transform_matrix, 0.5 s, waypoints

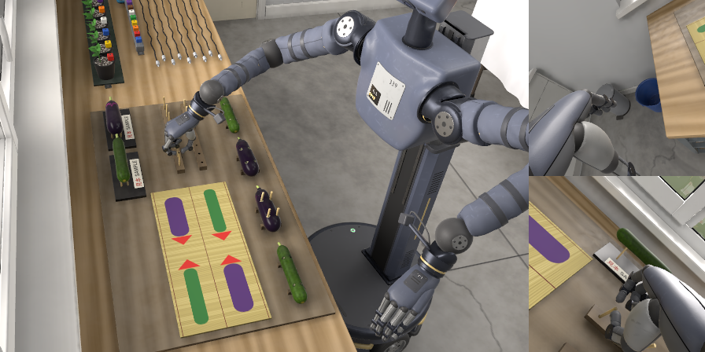R 605 -306 828, 10 5 -99, 100 0 10, 5, tips 17 33 106, 18 62 108, 6 43 74, -10 40 66, -21 39 59. L 430 510 973, 0 0 -100, -97 -22 0, 96, tips 15 12 123, 21 -106 124, 4 -106 125, -13 -107 122, -28 -104 102. Base. Camera 1068 981 2042, -37 -62 -69, -88 46 6
right matrix: -0.009 0.995 0.096 0.605 0.999 0.004 0.049 -0.306 0.048 0.097 -0.994 0.828; gripper: 0.005; thumb: 0.017 0.033 0.106; index: 0.018 0.062 0.108; middle: 0.006 0.043 0.074; ring: -0.010 0.040 0.066; little: -0.021 0.039 0.059
left matrix: 0.223 -0.975 0.001 0.430 -0.975 -0.223 0.003 0.510 -0.003 -0.001 -1.000 0.973; gripper: 0.096; thumb: 0.015 0.012 0.123; index: 0.021 -0.106 0.124; middle: 0.004 -0.106 0.125; ring: -0.013 -0.107 0.122; little: -0.028 -0.104 0.102
base: 0.000 0.000 0.000

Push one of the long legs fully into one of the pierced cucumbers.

right matrix: -0.009 0.995 0.096 0.605 0.999 0.004 0.044 -0.305 0.044 0.097 -0.994 0.813; thumb: 0.018 0.032 0.106; index: 0.018 0.061 0.107; middle: 0.007 0.043 0.074; little: -0.022 0.040 0.059
